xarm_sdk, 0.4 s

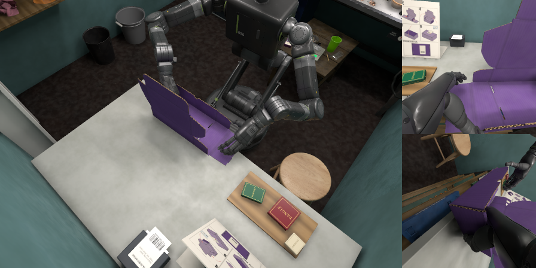R 621 -107 880, 62 -17 -76, -4 97 -25, 3, tips 14 39 123, 17 58 124, 4 56 123, -12 53 120, -27 56 109. L 596 219 917, 11 -62 -78, -98 -19 1, 96, tips 15 23 117, 21 -116 118, 4 -117 118, -13 -118 115, -27 -111 97. Base. Camera 1083 430 1804, -41 -29 -86, -61 80 2
right.set_servo_cartesian([621.1, -107.5, 879.8, -162.0, 36.6, -166.7])
right.set_gripper_position(27)
right.move_thumb(14.5, 38.7, 122.6)
right.move_index(16.5, 57.6, 123.9)
right.move_middle(3.9, 55.9, 122.8)
right.move_ring(-12.5, 53.0, 119.7)
right.move_little(-27.5, 56.5, 109.1)
left.set_servo_cartesian([596.0, 219.4, 917.3, 179.1, -39.1, -78.4])
left.set_gripper_position(850)
left.move_thumb(15.0, 23.3, 117.0)
left.move_index(21.1, -116.3, 118.2)
left.move_middle(3.9, -117.4, 118.2)
left.move_ring(-12.9, -117.9, 115.1)
left.move_little(-27.3, -111.4, 97.2)
base.move(0.0, 0.0, 0.0)

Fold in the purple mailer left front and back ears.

right.set_servo_cartesian([621.1, -107.7, 874.5, -161.6, 36.3, -166.7])
right.set_gripper_position(0)
right.move_thumb(19.0, 74.7, 101.7)
right.move_index(20.0, 36.5, 114.8)
right.move_middle(4.3, 49.7, 119.8)
right.move_ring(-12.3, 51.6, 119.0)
right.move_little(-27.8, 56.8, 109.1)
left.set_servo_cartesian([601.0, 198.0, 883.0, 181.8, -40.8, -70.2])
left.move_thumb(15.2, 34.7, 107.8)
left.move_index(21.1, -128.3, 108.2)
left.move_middle(3.9, -128.6, 109.8)
left.move_ring(-12.7, -129.4, 106.1)
left.move_little(-29.4, -121.6, 87.3)
base.move(-0.1, 0.0, 0.0)
